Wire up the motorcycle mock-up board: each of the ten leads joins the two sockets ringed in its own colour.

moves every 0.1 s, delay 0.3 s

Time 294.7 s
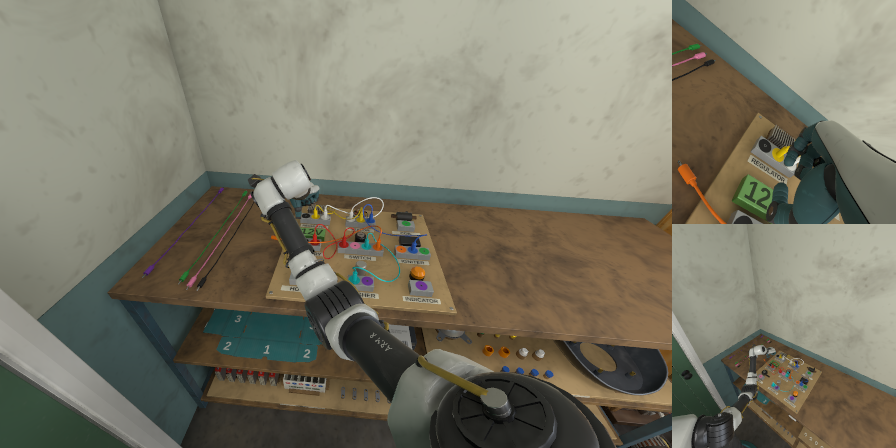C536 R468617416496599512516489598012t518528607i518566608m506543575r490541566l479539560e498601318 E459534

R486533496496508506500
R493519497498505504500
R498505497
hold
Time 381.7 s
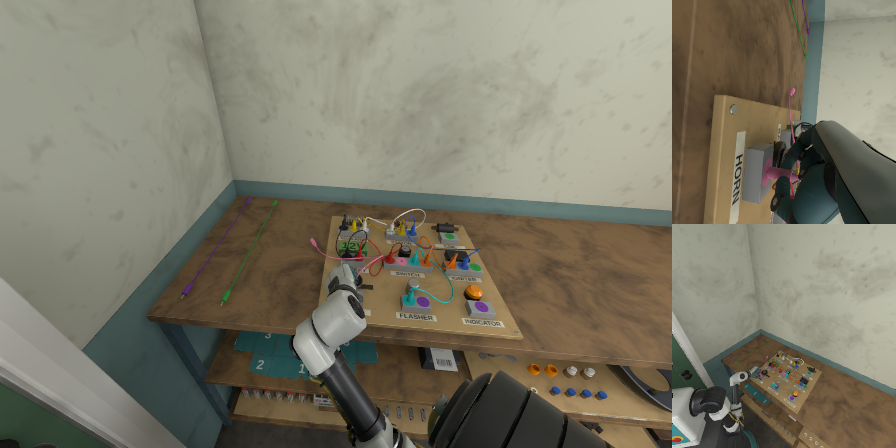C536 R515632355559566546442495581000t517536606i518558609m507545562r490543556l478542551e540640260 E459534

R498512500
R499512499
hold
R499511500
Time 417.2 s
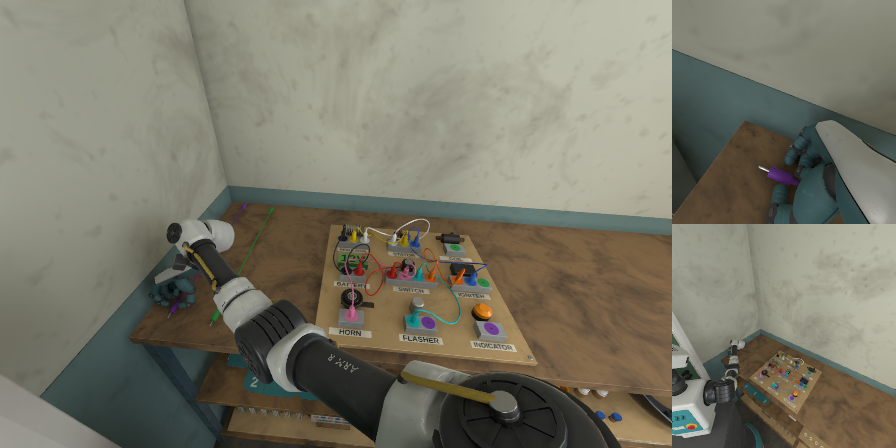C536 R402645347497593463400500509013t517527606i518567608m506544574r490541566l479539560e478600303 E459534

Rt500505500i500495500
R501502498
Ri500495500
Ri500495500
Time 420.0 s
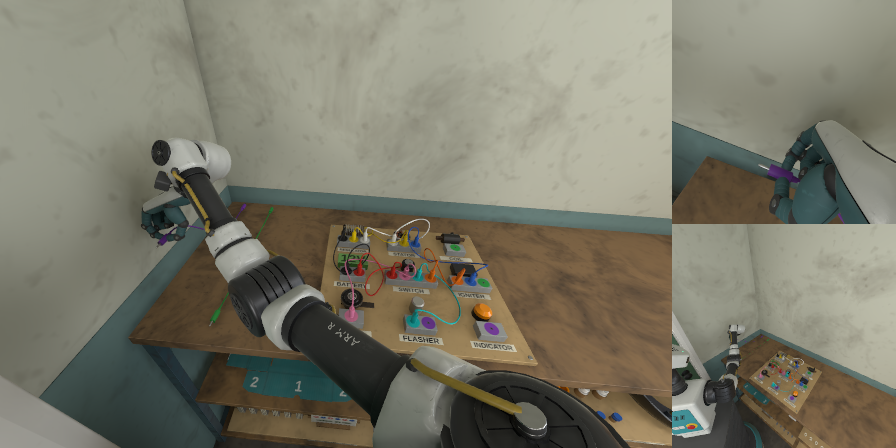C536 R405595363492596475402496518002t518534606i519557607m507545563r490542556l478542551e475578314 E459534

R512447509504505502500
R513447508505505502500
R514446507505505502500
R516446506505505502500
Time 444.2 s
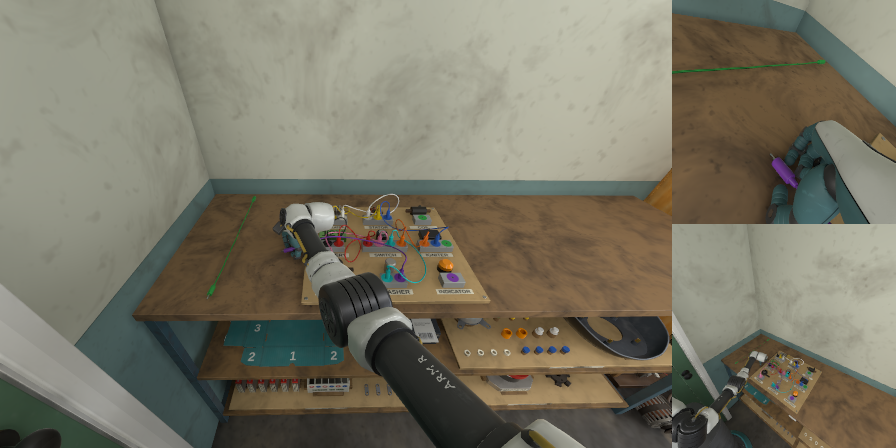C537 R464645401485598490446500584010t517529606i518564608m507543574r490540566l478540560e507588309 E483533

Rt500502500i500495500
Rt500503500i500495500
Rt501504500i501495500
Rt501504500i501495500
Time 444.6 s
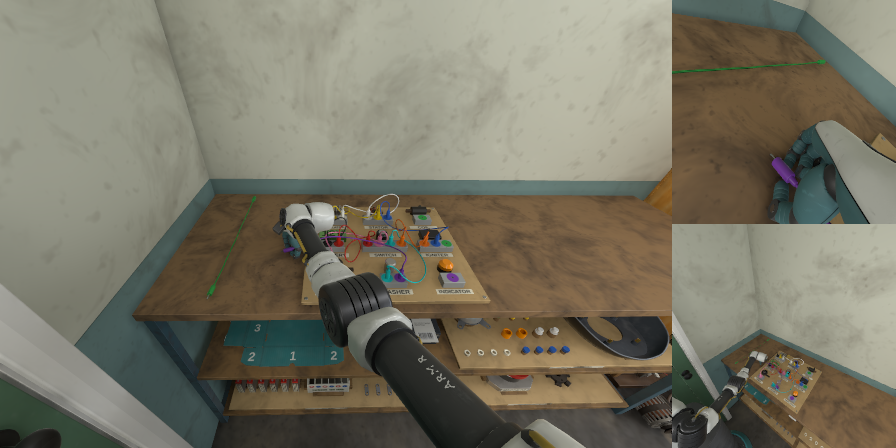C537 R464645401485598490446500584005t517531606i518559608m507543574r490540566l478540560e507588309 E483533

Rt500504500i501495500
hold
Rt500503500
Rt500503500
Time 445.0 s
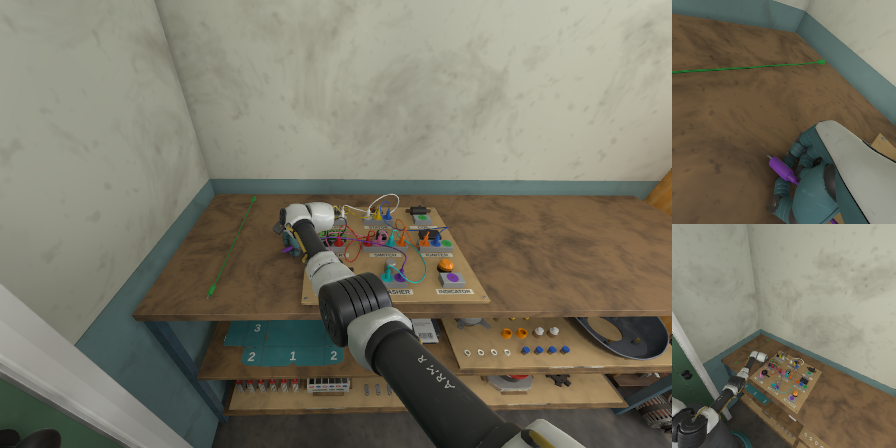C537 R464645401485598490446500584000t518536607i519553608m507543574r490540566l478540560e507588309 E483533

Rt500504500
Rt500505500
Rt500502498i500497498
Rt501507496i501492495m500500497r500500498l501500498
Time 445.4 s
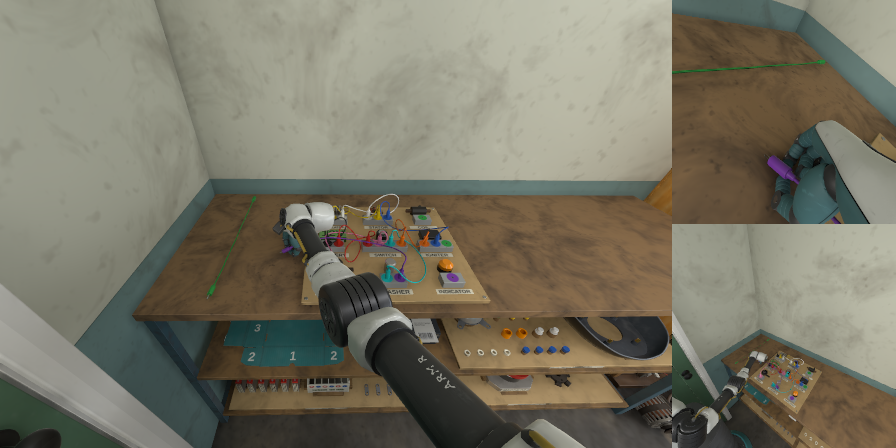C537 R464645401485598490446500584000t518539607i519551609m507543574r490540566l478540560e507588309 E483533

Rt501507495i502492494r500500497
R499495498m500500497r500500497l501500497
R499489498m500500497r500500497
R500481498t501508496m500500497r500500497l500500498
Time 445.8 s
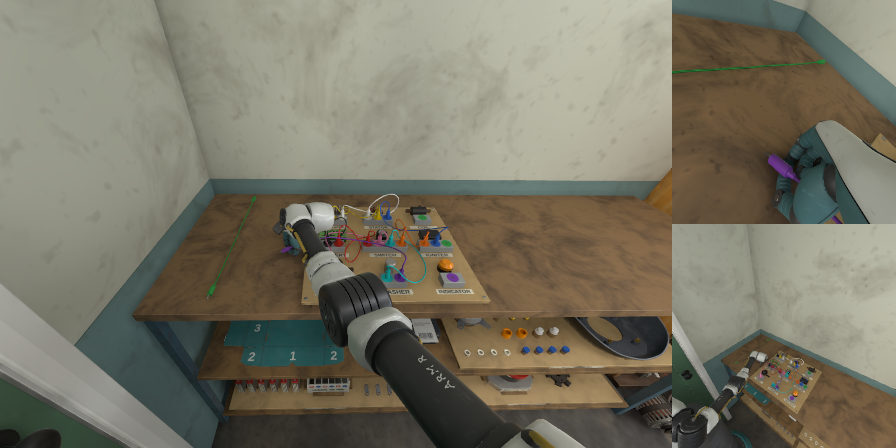C537 R464645401485598490446500584000t517540606i519550608m507543572r490540564l479540558e507588309 E483533

R500472498i501493496m500500497r500500497l500500498
R505463500501500499500m500500497r500500497l500500498
R514456504503501498500t501508495i500492495m500500497r500500497l500501498
R524456507504502497500t502509495i499492495m500500497r500501497l500501498
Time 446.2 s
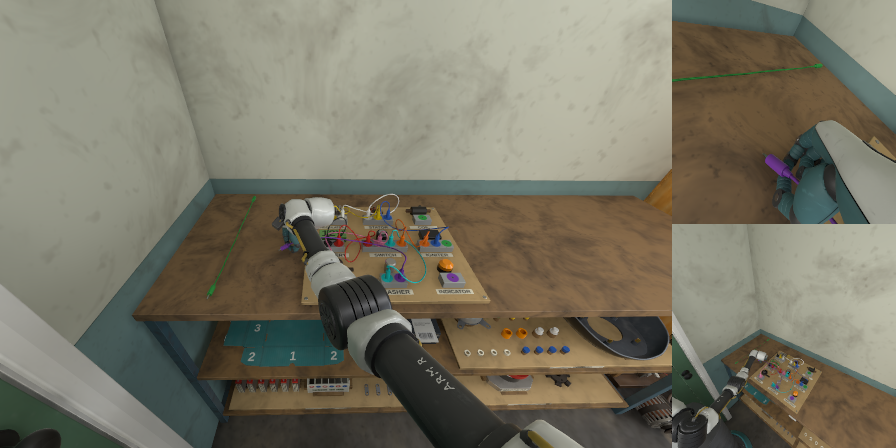C537 R464638401485598491446500584000t517540606i521550607m507543568r490540561l479540555e506589309 E483533

R531457507505503495500t502510494i499490494m500500497l500501498
R538464504506503494500t502512493i501488492m500501498l500501498
R543471502506504494500t503514492i503487491r499501499
R547478500505505493500t503514491m500501499
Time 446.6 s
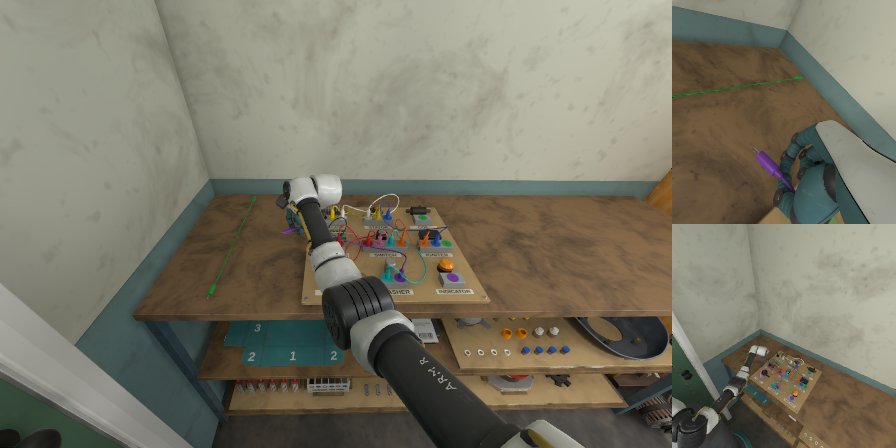C537 R473620404489599497448497586000t516541606i519550607m507543564r490541557l478541553e509589309 E483533

R549483498505505492500r500502499
R550489495505505492500
R551492493505505492500
R551494492505506492500
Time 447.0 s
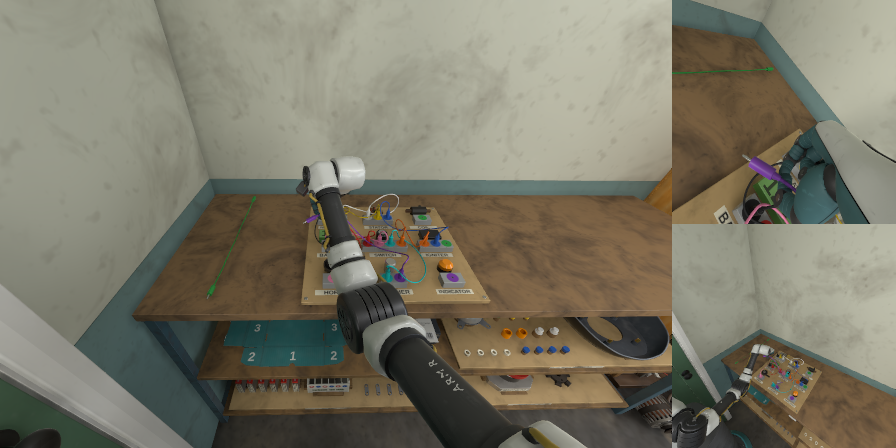C537 R493611405499600506454495588000t516541606i519550608m507545563r490542556l478542551e516595309 E483533

R550495490505506492500r499501500
R550496488505506491500
R549496487505505490500
R550497485505506490500
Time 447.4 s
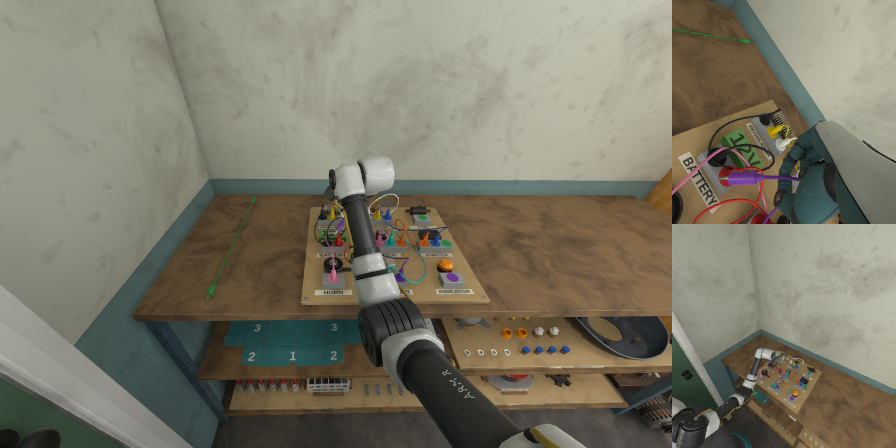C537 R516609402511599513461493592000t516541606i519550608m507545563r490543556l478542551e525603307 E483533

R550497483505506490500
R548498481504506490500
R547498480504506489500
R547498479504506488500
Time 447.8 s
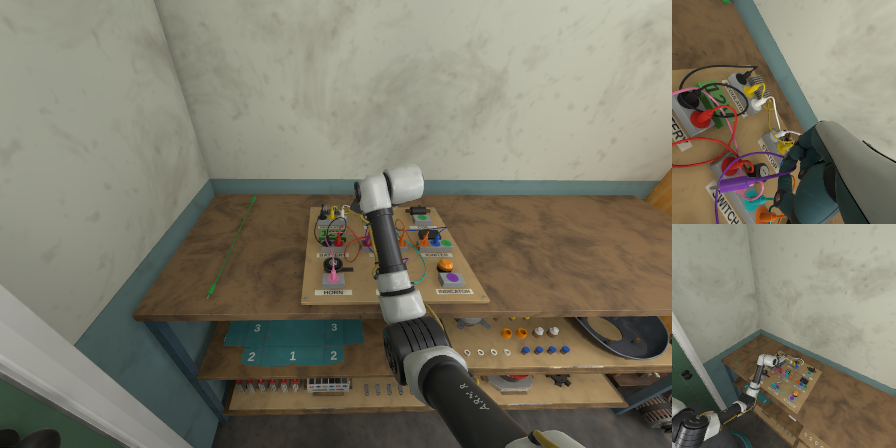C537 R540608395528594519468490594000t516541606i519550608m507545563r490543556l478542551e537611303 E483533

R545499478503505488500
R545500475503505487500
R545502473503505486500
R543506472502505486500
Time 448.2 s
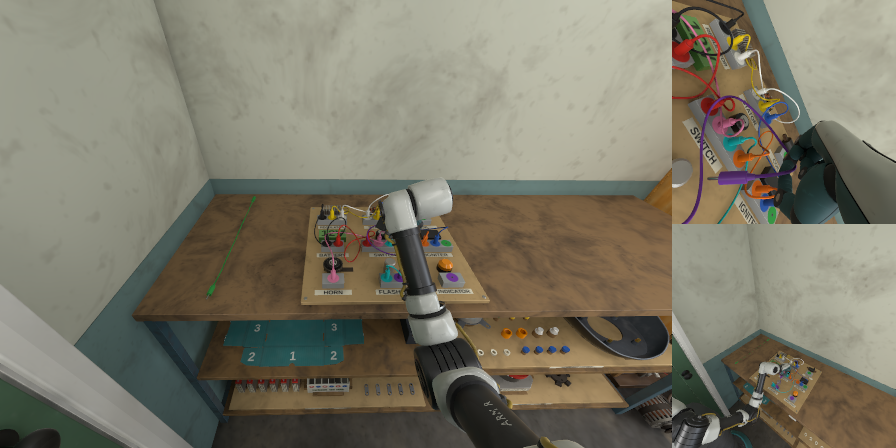C537 R558608388543588521473490596000t516541606i519550608m507545563r490543556l478542551e551618296 E483533

R540511471501505486500
R536516471500504485500
R531520472499503486500
R522523479498502490500
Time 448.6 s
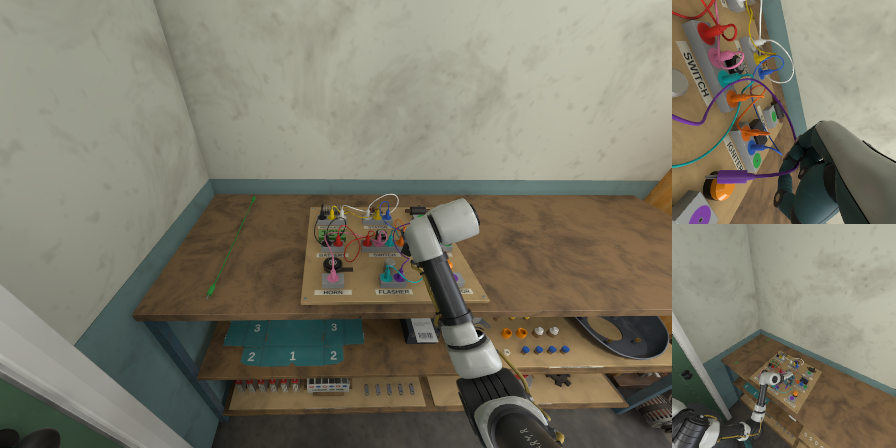C537 R578611377561577520478492597000t516541606i519550608m507545563r490543556l478542551e569622283 E483533

R510525490
R501523497
R498518499
R498510500
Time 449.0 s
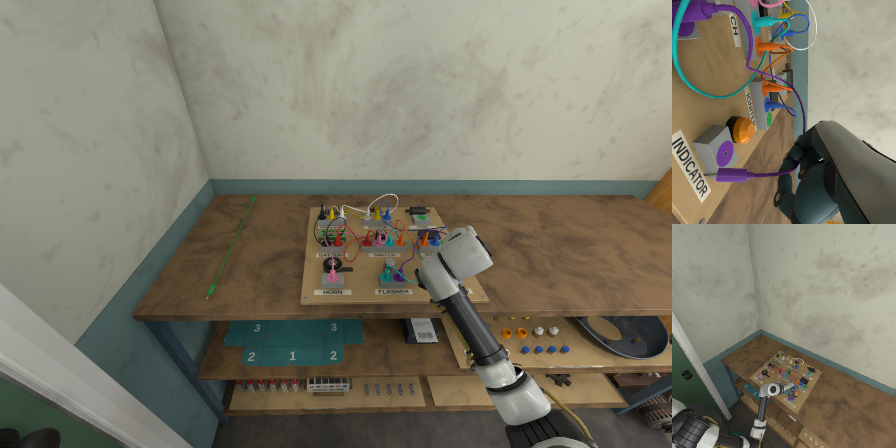C536 R588620369572567517480496598000t516541606i519550608m507545563r490543556l478542551e579623271 E483533

R499503499
hold
hold
hold
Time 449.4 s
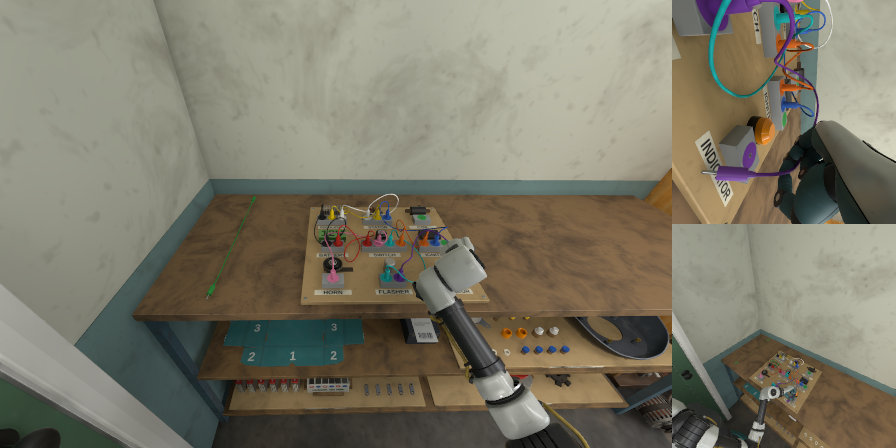C537 R588626368572567517480497598000t516541606i519550608m507545563r490543556l478542551e578625268 E483533

hold
R499498500
R499498501
hold
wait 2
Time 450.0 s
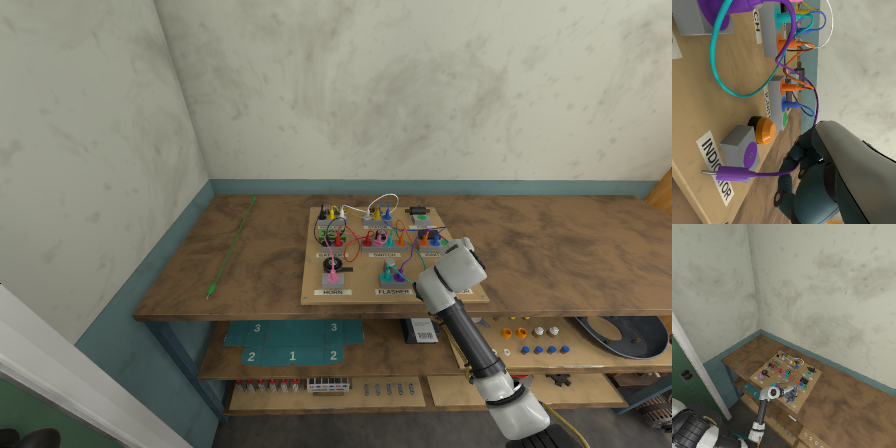C537 R588626368572567517480497598000t516541606i519550608m507545563r490543556l478542551e578625268 E483533

R499484499t503512493i502489492m500500501r500499500
R499469499t502502499i500500497m500499505r500500503l501499503
R499461499t501491500i498512500m500499509r501497506l501497505
R499465499t501487500i498516500m499501507r500498505l500499504
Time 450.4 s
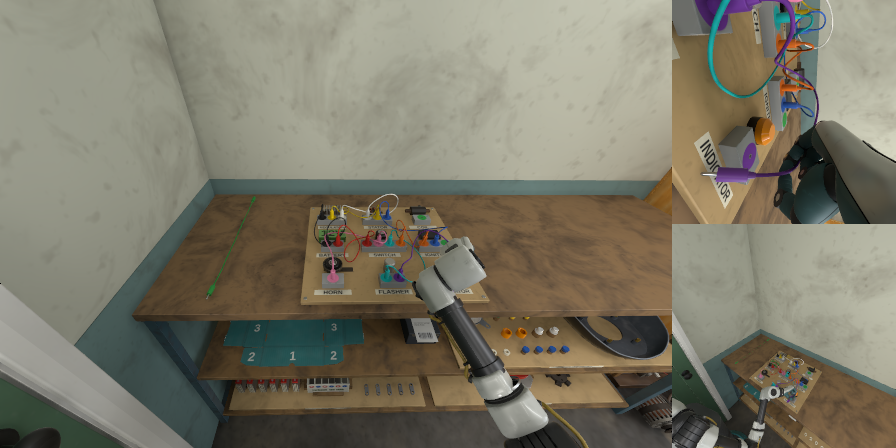C537 R588624369572567517480497598000t516541606i520550608m507545563r490543556l478542551e578625269 E483533

R499478499t500488501i498516501m499500507r500499503l500499502
R499491499i499511500m499500506r500500502l500500502
Rt500498500i499507500r500500502
Rm500500502r500500502l501500502
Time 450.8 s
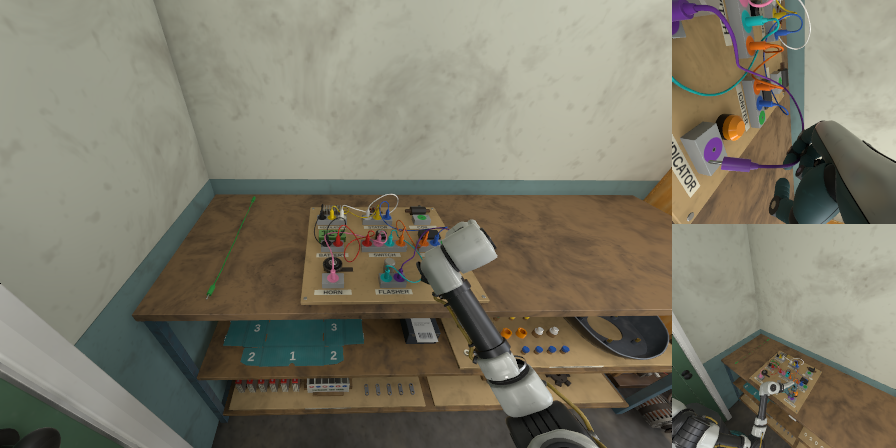C537 R588611369572567517480496598010t517529606i518565607m506544573r490541562l478540556e580621275 E483533

Ri499501501r500500502
Ri500499500m501499499r500500502l500500502
Ri500498500
Ri500498500m500499498l500500501
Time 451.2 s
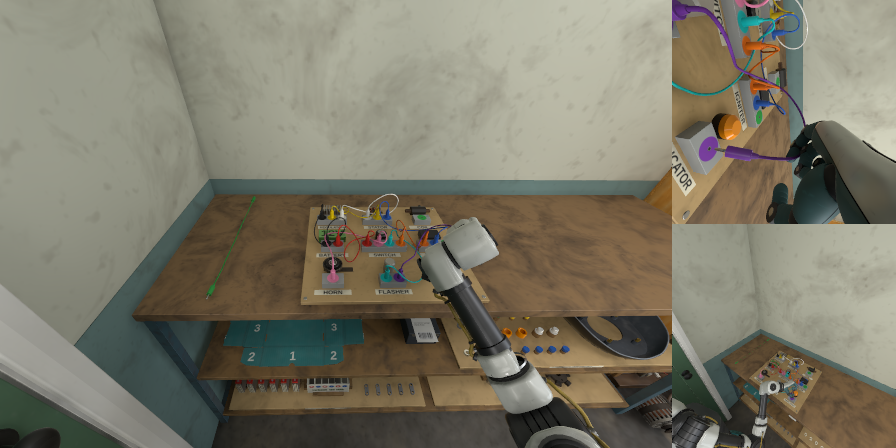C537 R588611369572567517480497598015t517527606i517571608m506544577r490541564l479539558e580621275 E483533

Ri500497500m500500498
Ri500497500
hold
Ri500499500
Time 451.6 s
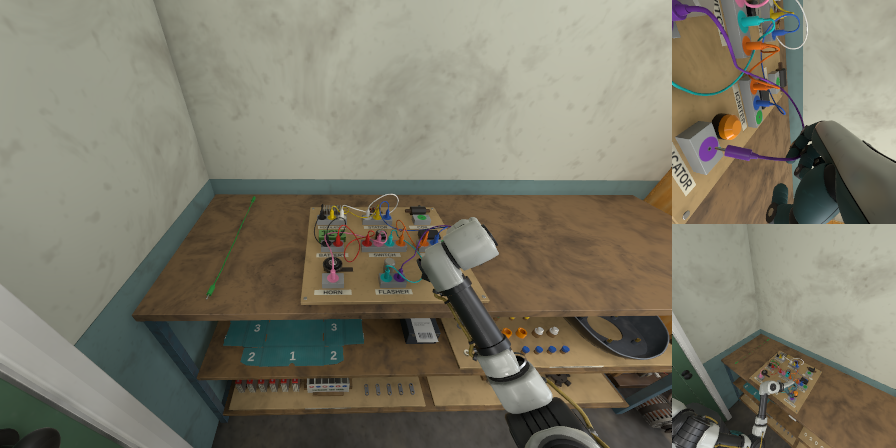C537 R588611369572567517480497598014t517527606i517569608m506543575r490541566l478539560e580621275 E483533

hold
hold
R505496499t500503500i500496500
R512495500t500504500i500495500
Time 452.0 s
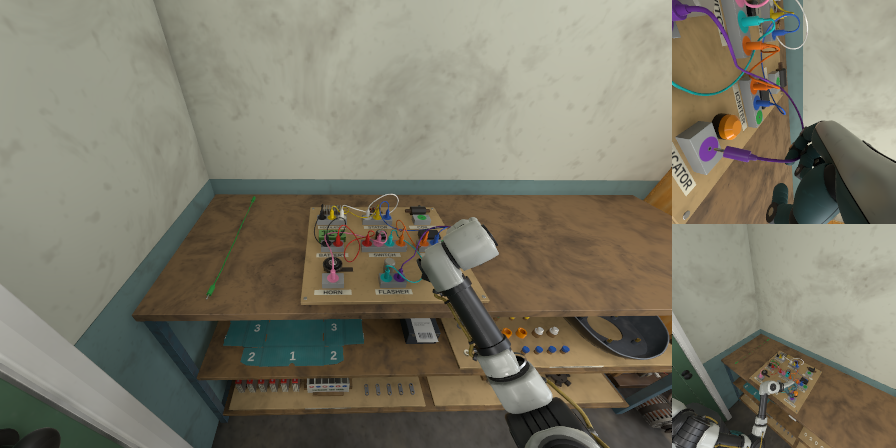C537 R588611369572567517480497598013t517528606i517567608m506543574r490541566l478539560e580621275 E483533

R520494500t500504500i500495500
R524494500501501500500i500495500
R521495501503505504500t500502500i501495500
R514497503506510509500t500502500i501495500
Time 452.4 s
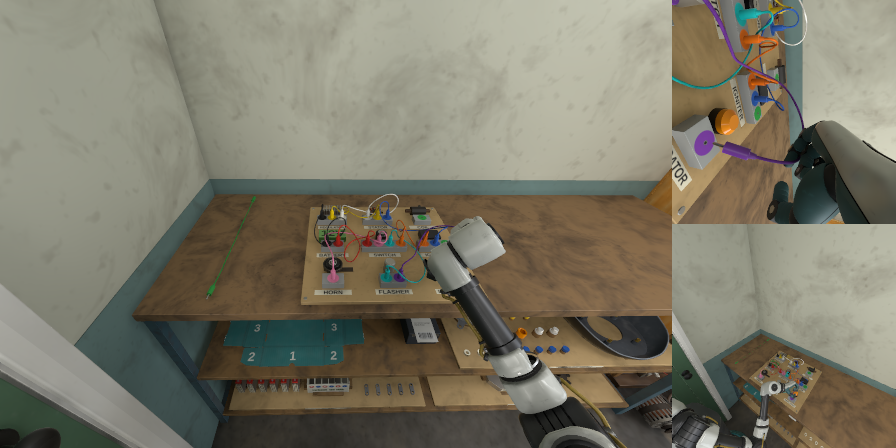C537 R593610369572567517480497598007t517531606i518563608m506543574r490541566l478539560e588616274 E483533

R510498504507513512500t500503500i500495500
R509498504507513512500t500503500i500495500
R510497503507513511500t500503500i500495499
R510498502507513511500t500503500i501495499
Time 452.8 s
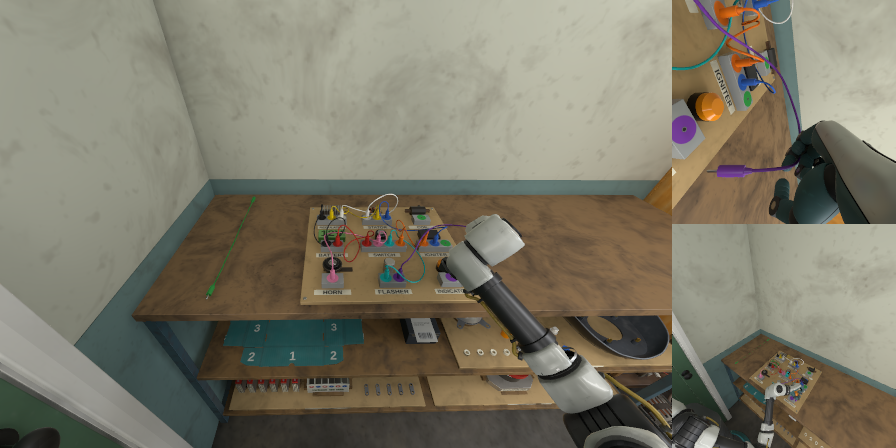C537 R600610370566574513494489599001t517534606i519557608m506543574r490541566l478539560e596609273 E483533

R510498502507513511500t500503500i501495499
R510499502507514511500t500503500i501496499
R510499501507514510500t500504500i500497499
R510499501507513510500t500505500
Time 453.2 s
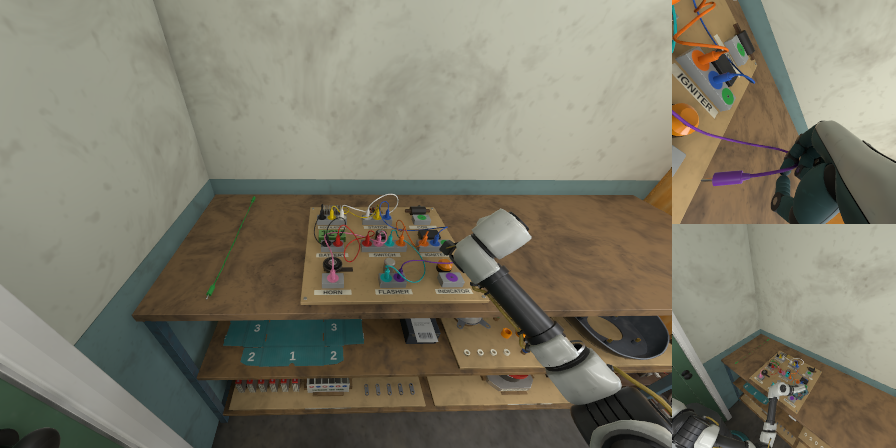C537 R604610371555583509516479597000t517537607i519551608m507543574r490541566l478539560e598606274 E483533

R510499501508513511500t500505499
R510499501508514511500t501506499
R510499501507514511500t501506499
R509499501507513510500t501506498
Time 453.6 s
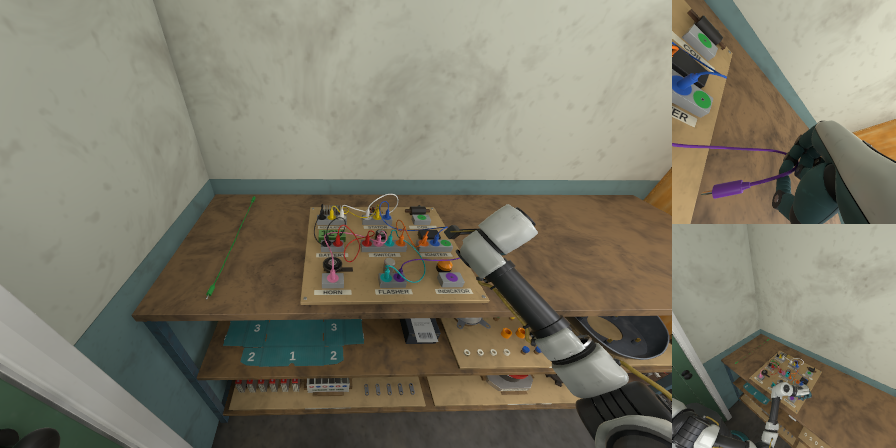C537 R608611372543590509538474589000t517540608i519550608m507543574r490541566l478539560e600603274 E483533

R510500500507513510500t501502498i501498499
R510501500507514510500t501505496i501496497m500500499l500500499
R510501500507514510500t501507495i501493495m500500497r500500497l501500497
R509501500507514511500t501509495i501492495m500500497
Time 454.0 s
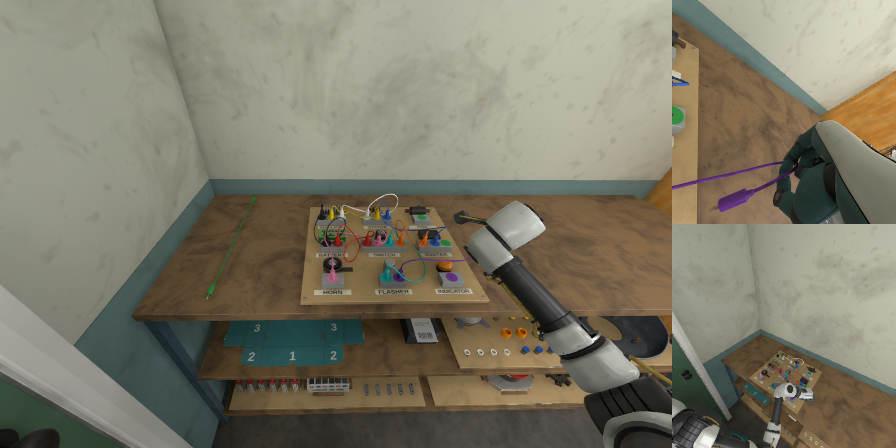C537 R612612373530595511559473576000t517541608i519551609m507543574r490541566l478539560e601600275 E483533

R510501500507514510500m500500497r500500497l501501497
R510501500507514510500m500500497r500500497l501501498
R509501500507514510500m500500497l500500498
R509501500507514510500i498494496m500500497r500500497l500500498
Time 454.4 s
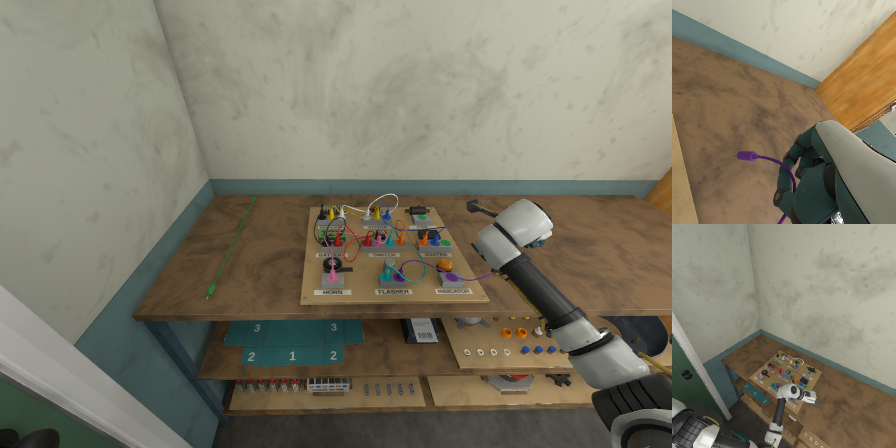C537 R616613374517597516577476559000t517542607i522550608m507543571r490541563l479539556e602599275 E483533

R509501499507514510500m500500497l500500498
R510501499507514510500m500500497r500501497l500501498
R509501499507514510500m500500497l500501498
R509501499507514509500m500500497r500501498l500501498
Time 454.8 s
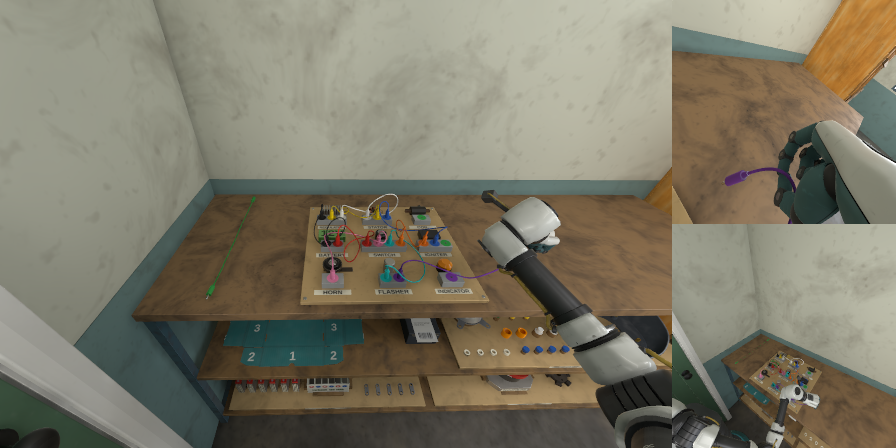C537 R621615374505597525592485536000t516542607i520551608m507544567r490541559l479540553e604597275 E483533

R509501499507514509500m500501498
R508503498506513509500r499501499l500501499
R505512497504508506500m500501499r499501499
R501521496
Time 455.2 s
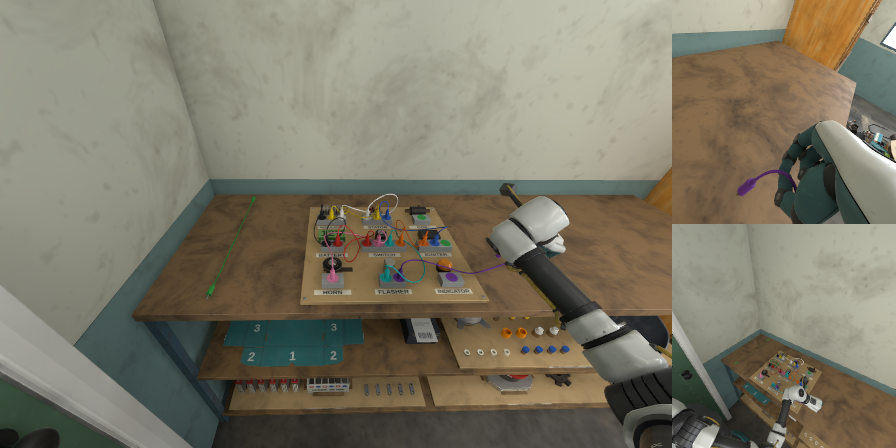C537 R624616375499594533598495518000t516542607i520551608m507544563r490542557l478541551e605594275 E483533

R500525495r500501499
R500522495
R499521495
R499519495
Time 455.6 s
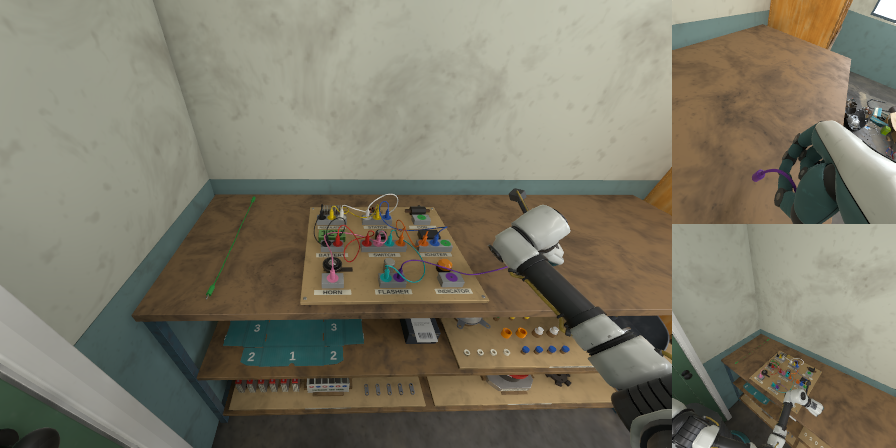C537 R626624374496593537599500511000t516542607i520551608m507545562r490543556l478542551e605596273 E483533

R500518495
R500517495
R499516496
R499514497
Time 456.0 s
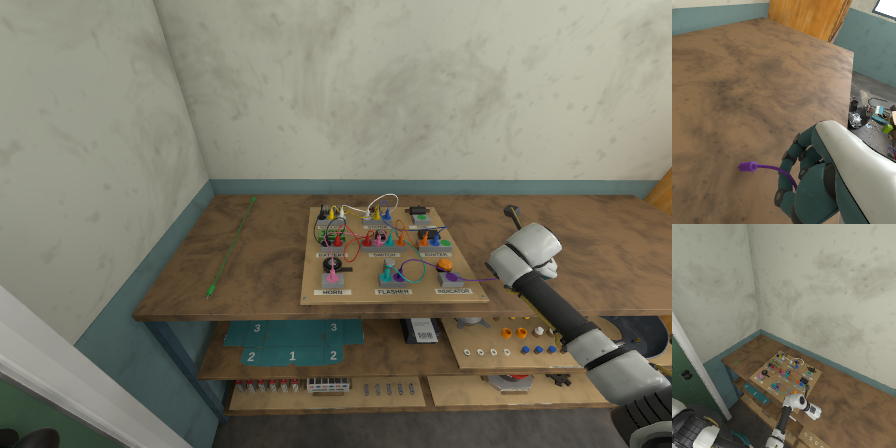C537 R626633372496593537599500511000t516542607i520551608m507545562r490543556l478542551e605599270 E483533

R499511498
R499508498
R499503499
R499501499
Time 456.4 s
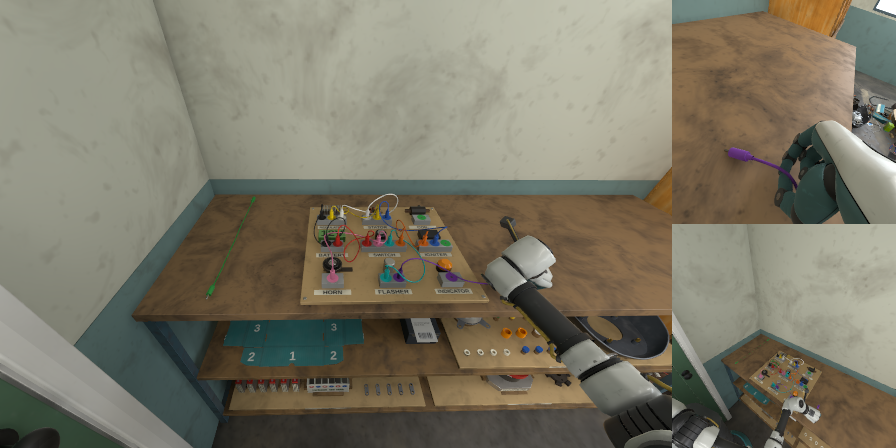C537 R626640371496593537599500511000t516542607i520551608m507545562r490543556l478542551e603602269 E483533

hold
hold
Rt503507496
Rt502500499i500500498m500499503r500499502l500499501
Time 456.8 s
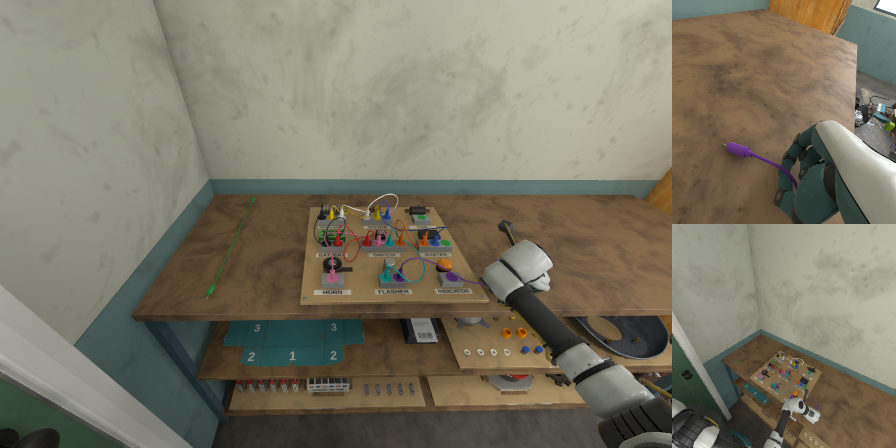C537 R626642371496593537599500511000t516542607i520551608m507545562r490543556l478542551e602604269 E483533

Rt500487501i498514500m500499506r500498506l501499503
Rt499479501i497524500m500499510r500499506l501498507
Rt499480501i497522500m500500509r500499507l500499504
Rt499487499r500499505
Rt500495499l500500502
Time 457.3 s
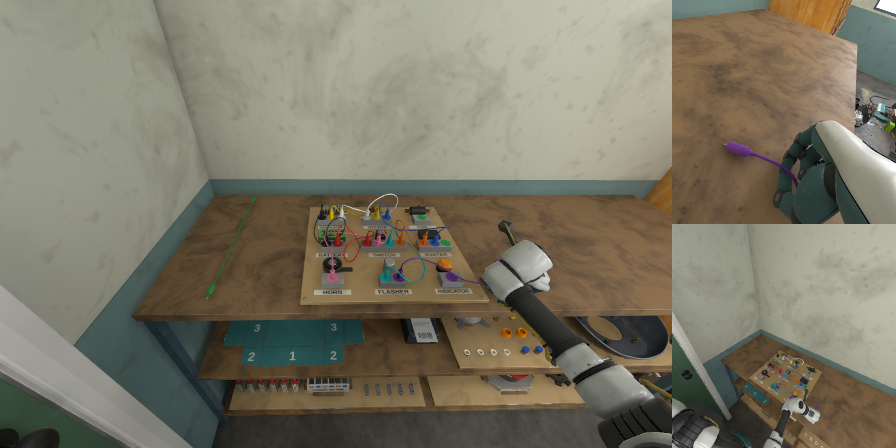C537 R626642371496593537599500511002t516535607i519559608m507544567r490541560l478541553e602604269 E483533

hold
R499497499
R498493499l501500501
R497488499
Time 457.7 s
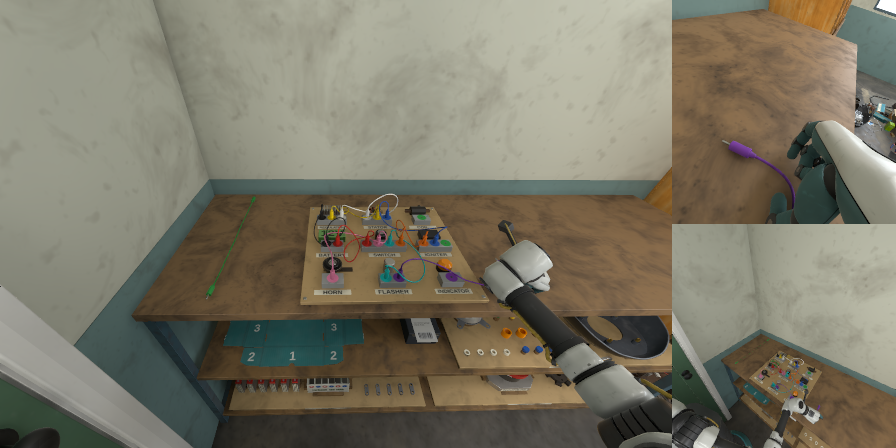C537 R626642371496593537599500511027t516518607i517577608m507544574r490540566l478540558e602604269 E483533

R496484502
R497481507l500499501
R498482512
R500486513
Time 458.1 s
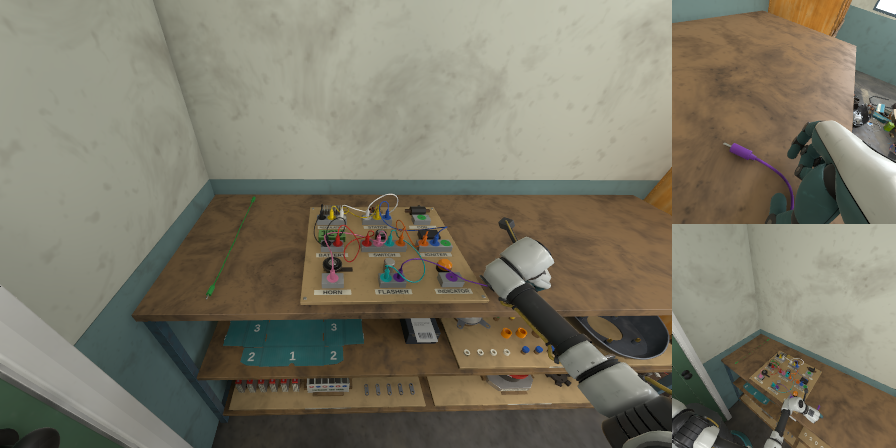C537 R625638372496593537599500511027t516518607i517577608m507544574r490540566l479540559e603602270 E483533

R500492508
hold
R499498499
hold
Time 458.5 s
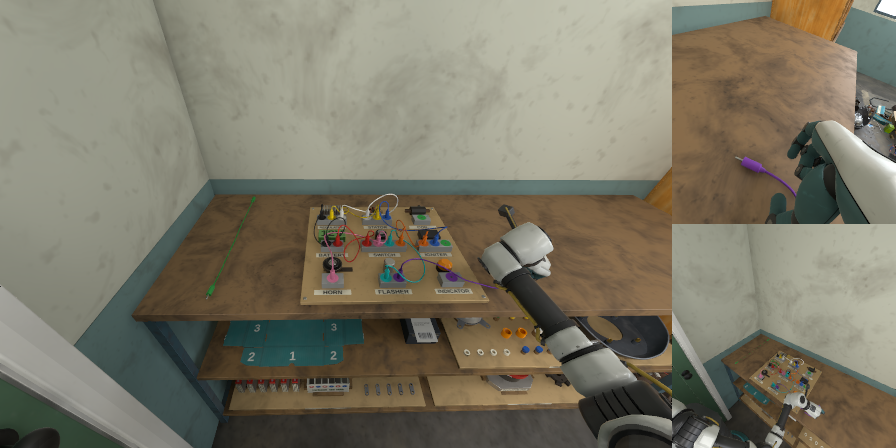C537 R625632376496593537599500511027t516518607i517577608m507544574r490540566l479539560e599603275 E483533

R500499501500501500500t501505499i500494500
R506505510501503500500i501490500
R510511518501504500500i500495500
R507509513i500496500
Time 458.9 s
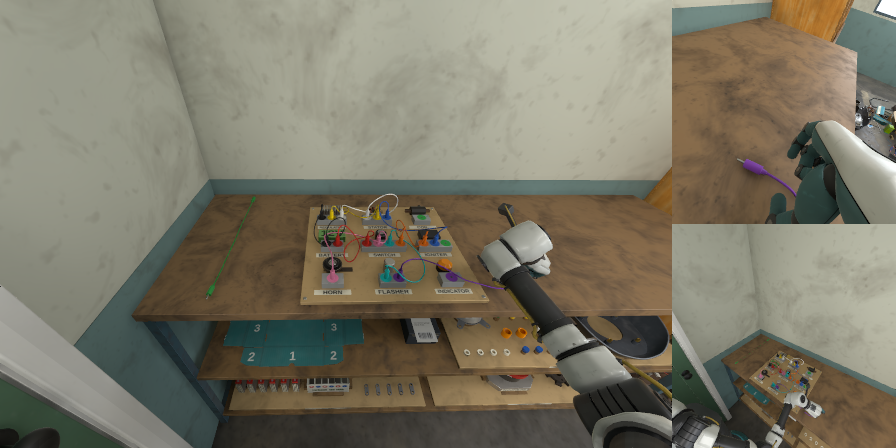C537 R625633377496593537599500511026t516519607i516575608m507544574r490540566l479539560e598604276 E483533

Ri500498500
R500498499t500502500
Rt500503500
Rt500500501i500499500
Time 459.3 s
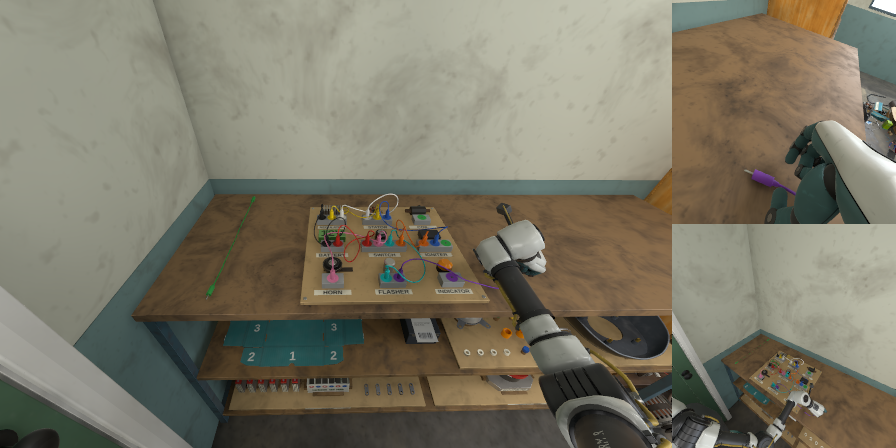C537 R628636382497593537600500507018t517523606i517568608m507544574r490540566l479539560e591607282 E483533

R499499500t501502500
R498503507i500498499m500500499
R498509514i500500501m499500500
R497514511t500501500i500501500
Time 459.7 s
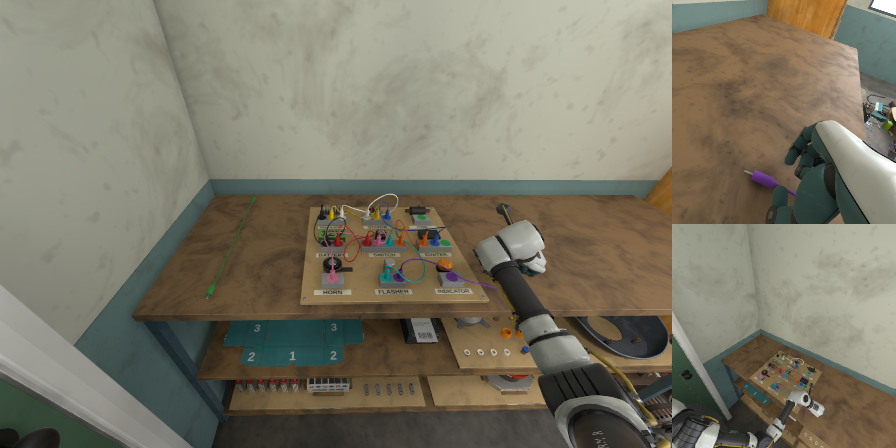C537 R628637382498593537600500507015t517525607i517567608m507544574r490540566l479539560e591607283 E483533

R498516503501500500500i500501500
R499513498
R499509498
hold
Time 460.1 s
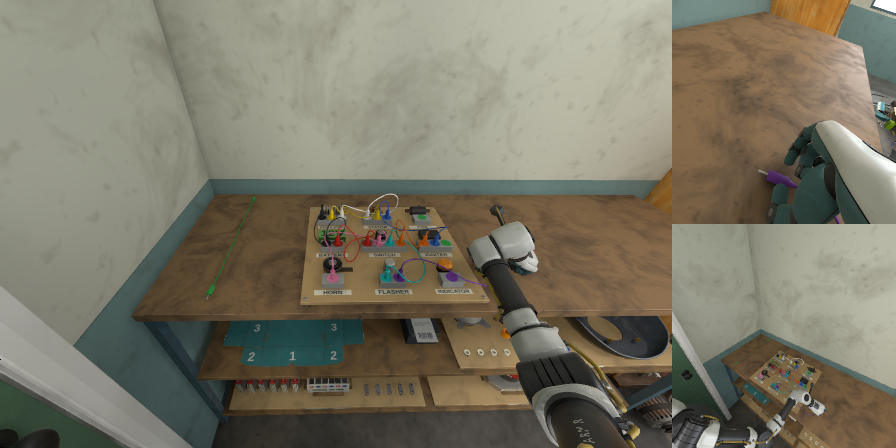C537 R628643386497593537600500507013t517527606i517567608m506544574r490540566l479539560e585608287 E483533

R499501499
hold
hold
R500500499t500504501i500495501
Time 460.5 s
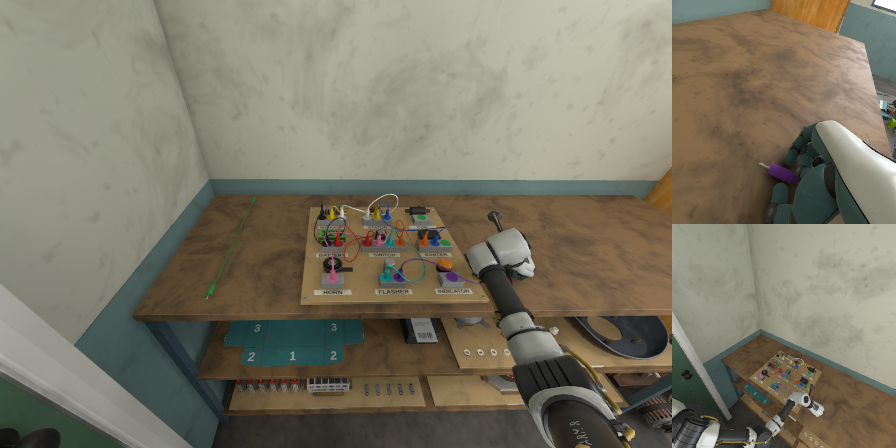C536 R628645387497592538600500507013t518528606i518567607m506544574r490540566l479539560e584609287 E483533

hold
hold
Rt500503500i501495500
Ri501495500
Rt499498500i500495500
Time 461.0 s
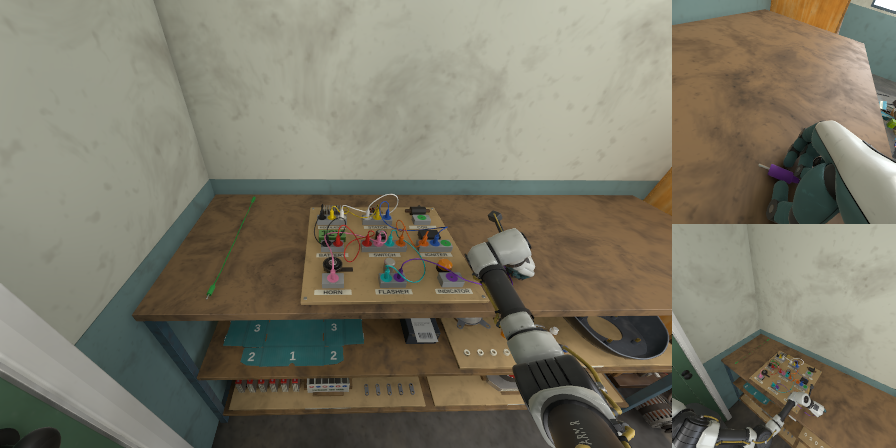C537 R628645387498592538600500507008t518531606i518563608m506544574r490540566l479539560e584609287 E483533

Rt499496500i500495500
Ri500495500
Ri501495500
Ri501495500
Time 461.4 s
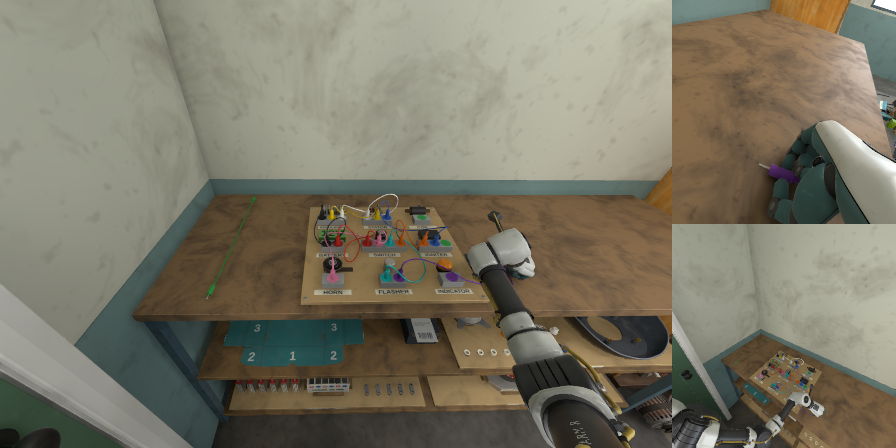C537 R628645387498592538600500507005t518531606i518558608m506544574r490540566l479539560e584609287 E483533

Rt500501500i500498499
Rt501507498i501495496m501500498r500500498l500501498
Rt501512495i502491493m501500497r500500497l501500497
Rt501513495i502489493m500500497r500500497l501501497
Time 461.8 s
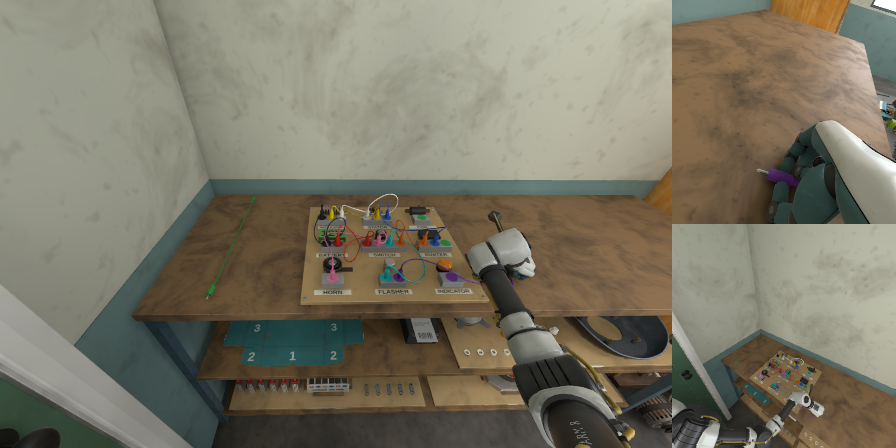C537 R628645387498592538600500507005t518529606i519554608m506544574r490540566l479539560e584609287 E483533

R499497498i503486493m500500497r500500497l501501497
R499491498t500512494m500500497r500500497
R500482499i503486492m500500497r500500497l500500498
R500471499t500508495i502489493m500500497r500500497l500500498
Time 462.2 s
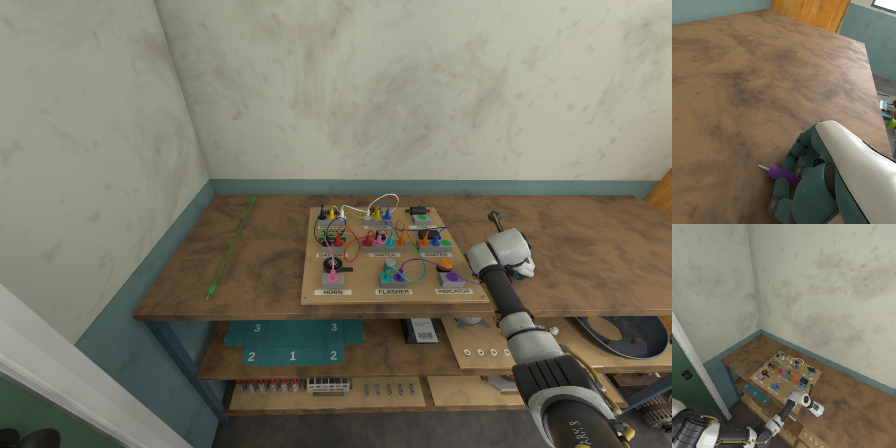C537 R628645386497593538600500507001t518533606i519555608m506544570r490540562l479540555e584609287 E483533

R495466499498497498500t500504497i502493496m500500497l500500498
R488468499494492493500m500500497r500501497l500501498
R483470498492488490500m500500497l500501498
R482472498491487489500i500492495
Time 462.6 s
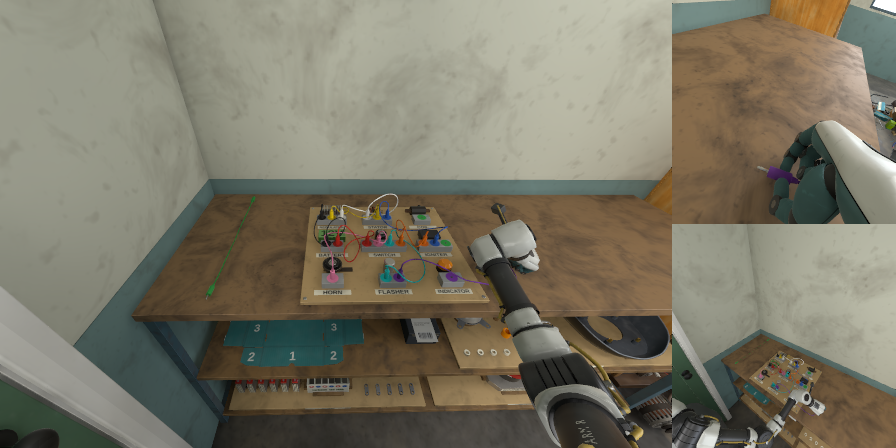C537 R627636386498593537600499509001t518533607i521555609m507544567r490540559l479540553e586607287 E483533

R482471497491486489500m500501498r500501499l500501499
R481472496491486489500
R480475495491487489500
R480477494491487489500r499502499
